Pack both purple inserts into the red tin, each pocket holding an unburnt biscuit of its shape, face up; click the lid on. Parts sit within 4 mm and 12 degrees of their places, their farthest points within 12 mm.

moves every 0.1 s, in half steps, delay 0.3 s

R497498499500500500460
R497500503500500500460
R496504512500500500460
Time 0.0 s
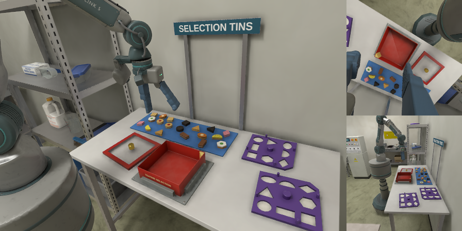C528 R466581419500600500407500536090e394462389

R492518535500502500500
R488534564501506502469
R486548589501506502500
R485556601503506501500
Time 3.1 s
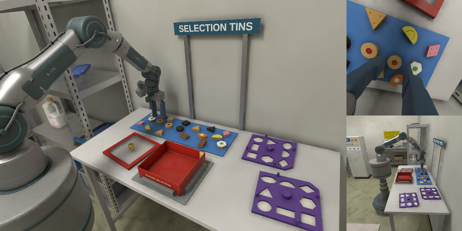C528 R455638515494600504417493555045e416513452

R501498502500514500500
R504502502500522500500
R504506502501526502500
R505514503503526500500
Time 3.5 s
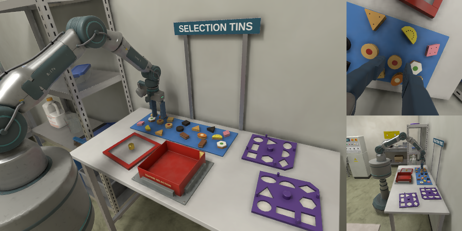C528 R455638515494600504418493557045e416513452

R504520501501524499500
R503524500500518500500
R502524501500510500500
R498520499
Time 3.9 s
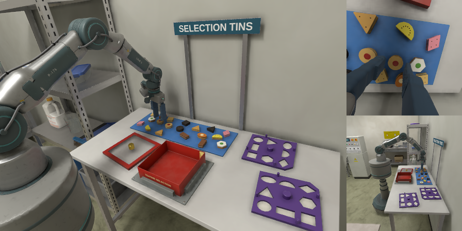C528 R456640516494600506429492570045e417515452

R497512498
R498504499
hold
hold
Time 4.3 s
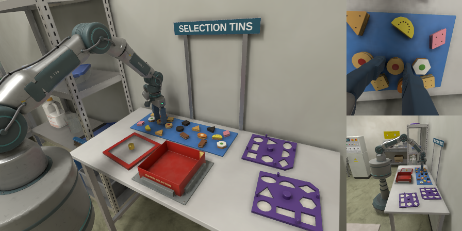C528 R457646516495600506436492576045e418519453

R498498499500500500490
hold
hold
R496496499
R496494499
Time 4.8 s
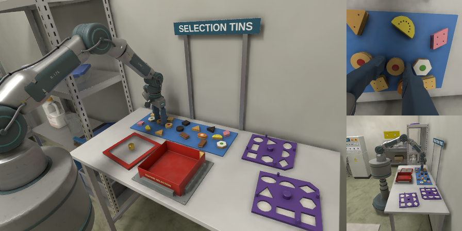C528 R457646516495600506436492576045e418520453

R498488499
R498478499
R498464499
R500454497
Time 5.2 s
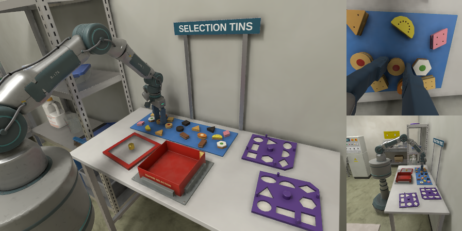C528 R457646516495600506436492576039e418519453

R507460491500496500500
R522472482500494500500
R541486469500490500500
R557494456500486500500
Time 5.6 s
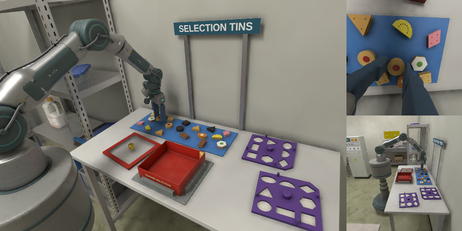C528 R457640516495600506436492576039e417515452

R562498453500486500500
R559500456499488499500
R546502467499490499500
R531502475500492500500
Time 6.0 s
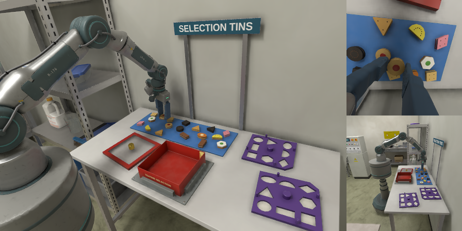C528 R466636510494600506430492571039e421514448

R517500483501494499500
R507496493
R500496497499500499500
hold
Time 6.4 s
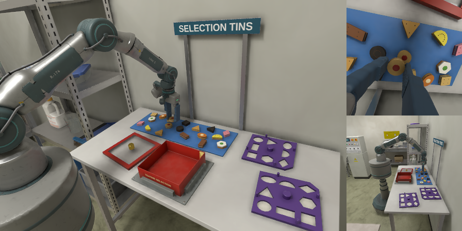C528 R476637502493600505425492566039e427516444

hold
hold
hold
hold
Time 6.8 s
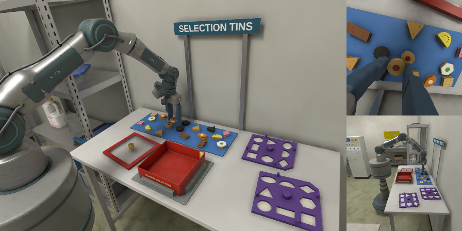C528 R477637501494600505424492565039e428516443

R497496500
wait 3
B500497500
B500490500
B499478500
B499466500
B499456501
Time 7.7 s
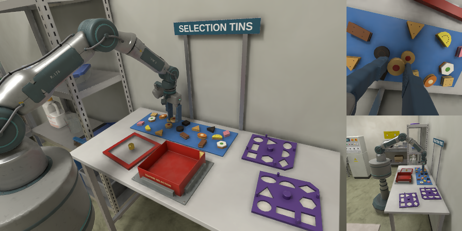C528 R478637501494600505424492565039e428516443

R500496497501500501500 B499448501
R499496499 B499442501
B499437500
B498434500
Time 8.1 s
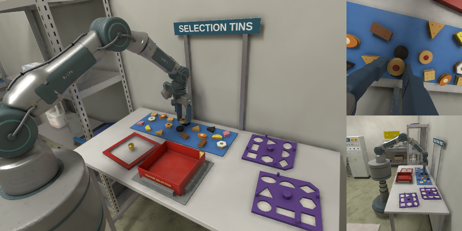C528 R492637496494600505424492565039e440516438

R499498499 B498433500
B499436501
B499440501
B499446500
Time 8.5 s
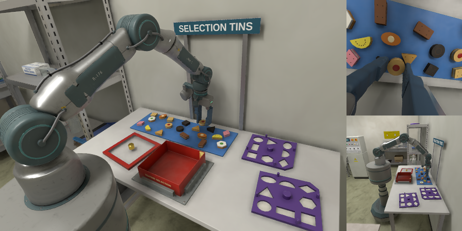C528 R518637485494600505424492564039e465516428

B499453500
B499463500
B499474500
B500486500
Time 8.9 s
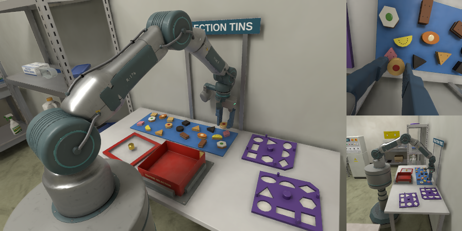C528 R541637476493600505424492564039e489516419

hold
hold
hold
hold
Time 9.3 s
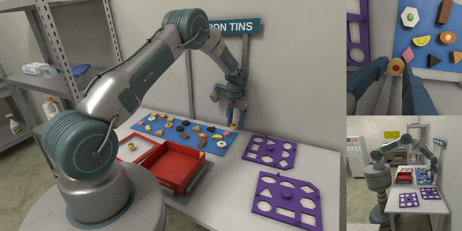C528 R550637472493600505424492564039e500516414

hold
hold
hold
R503494494500498500500
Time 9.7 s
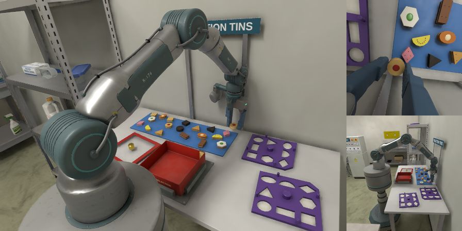C528 R549637473494600505424492564039e500516414

R515492487500496500500
R537492472500492500500
R555494460500488500500
R565496450500486500500
R567498449499486498500
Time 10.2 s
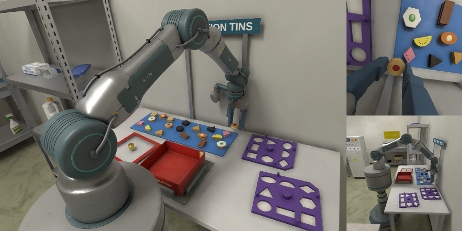C528 R551637472493600505423492563039e501516413

R557502456500488497500
R543506467500490497500
R525508480
R514508488499498498500
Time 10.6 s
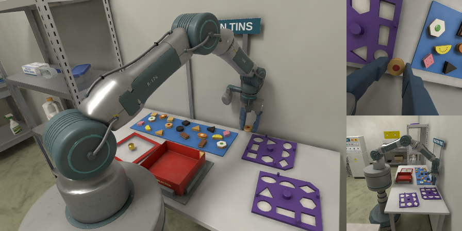C528 R565636462493600504417492555039e508519408

R506504494
R502504496
R499502498499502503500
hold
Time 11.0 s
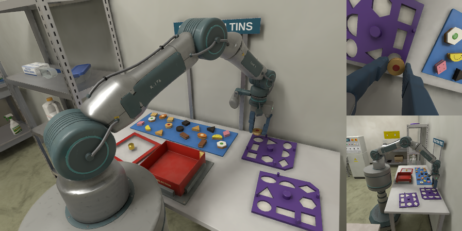C528 R571638457494600504414493550039e512522406

hold
hold
R500506496
R501514495499506503500
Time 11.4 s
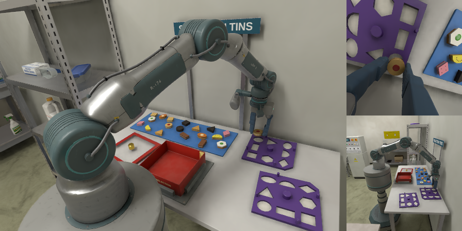C528 R572639457495600504413493549039e512523406

R501520495
R500524496
R501524497
R499518498
R497512499
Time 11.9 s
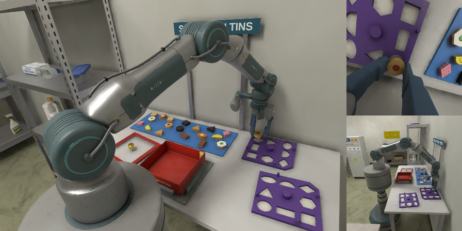C528 R572642456495600505414493550039e513524405

hold
R496502500
hold
hold
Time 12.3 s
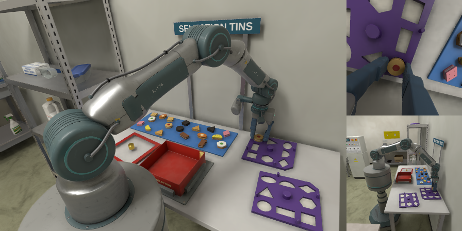C528 R573646456494600507414491550039e514527405

hold
R497498499494504502510
R497498499494504502503
R498494501
R497486502
R497470502
